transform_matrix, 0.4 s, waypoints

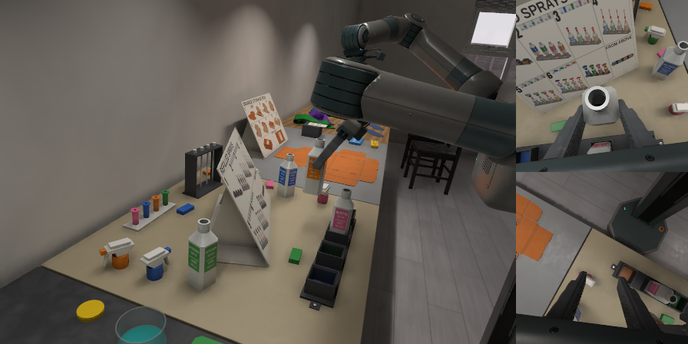R 490 -175 337, -18 -6 -98, -35 94 1, 55. L 553 39 236, 50 1 -87, 1 -100 -1, 54. Base. Camera 396 1033 563, 31 -88 -36, -93 -36 9
right matrix: -0.919 -0.349 -0.182 0.490 -0.343 0.937 -0.061 -0.175 0.192 0.006 -0.981 0.337; gripper: 0.055
left matrix: 0.866 0.008 0.501 0.553 0.004 -1.000 0.009 0.039 0.501 -0.006 -0.866 0.236; gripper: 0.054
base: 0.000 0.000 0.000

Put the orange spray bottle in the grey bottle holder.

right matrix: -0.829 0.518 -0.213 0.501 0.501 0.856 0.131 -0.247 0.250 0.002 -0.968 0.340
left matrix: 0.865 0.005 0.502 0.463 0.004 -1.000 0.002 -0.053 0.502 0.000 -0.865 0.189; gripper: 0.050
